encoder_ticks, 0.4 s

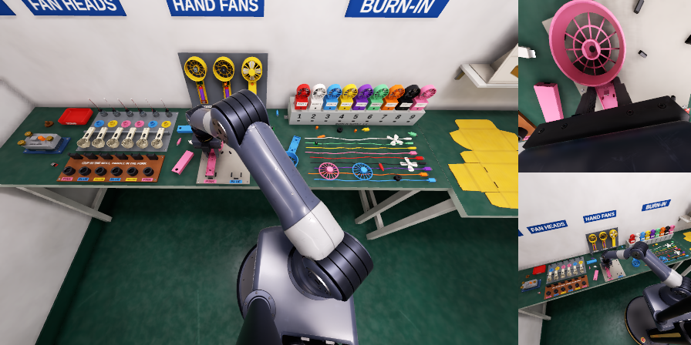R joints -46 67 54 0 59 40, 475 429 36, 0 -1 -100, 11 -99 1, 33. Torso joints 535. Base. Camera 7 163 743, 49 6 -87, 11 -99 0
1526,2813,2659,2047,2724,2501,33,535,0,0,2048

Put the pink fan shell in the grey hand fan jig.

1528,2814,2662,2050,2718,2498,31,535,0,0,2048
